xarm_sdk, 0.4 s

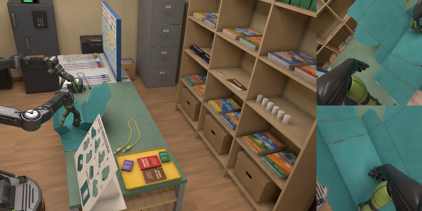R 508 -66 889, -41 -22 -89, 78 42 -46, 80, tips 15 0 125, 21 94 126, 4 95 125, -12 95 122, -27 95 107. L 546 254 963, -5 1 -100, -93 36 5, 96, tips 15 12 123, 21 -105 125, 4 -106 125, -12 -107 121, -28 -103 103. Base. Camera 480 -1515 1899, 35 78 -52, 93 -36 7
right.set_servo_cartesian([508.4, -66.2, 888.8, -152.5, -0.1, 118.6])
right.set_gripper_position(708)
right.move_thumb(15.2, -0.4, 124.8)
right.move_index(20.8, 94.0, 125.9)
right.move_middle(3.8, 95.1, 125.4)
right.move_ring(-12.4, 94.7, 121.7)
right.move_little(-27.3, 95.5, 106.8)
left.set_servo_cartesian([545.6, 254.1, 963.2, 176.8, -0.6, -111.3])
left.set_gripper_position(850)
left.move_thumb(14.7, 11.8, 123.1)
left.move_index(20.9, -104.7, 124.6)
left.move_middle(3.9, -106.4, 125.3)
left.move_ring(-12.4, -106.9, 121.3)
left.move_little(-27.6, -103.2, 102.8)
base.move(0.0, 0.0, 0.0)

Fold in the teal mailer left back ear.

right.set_servo_cartesian([495.6, -71.1, 895.2, -147.4, 0.0, 113.1])
right.set_gripper_position(800)
right.move_thumb(15.2, -0.3, 124.8)
right.move_index(20.9, 115.9, 119.0)
right.move_middle(3.8, 94.9, 125.5)
right.move_ring(-12.4, 94.9, 121.7)
right.move_little(-27.3, 96.0, 106.4)
left.set_servo_cartesian([548.2, 254.3, 961.5, 176.8, -0.6, -111.3])
left.move_thumb(14.7, 11.4, 123.4)
left.move_index(21.1, -106.4, 124.4)
left.move_middle(3.7, -105.8, 125.1)
left.move_ring(-12.3, -107.7, 121.4)
left.move_little(-27.9, -104.5, 101.9)
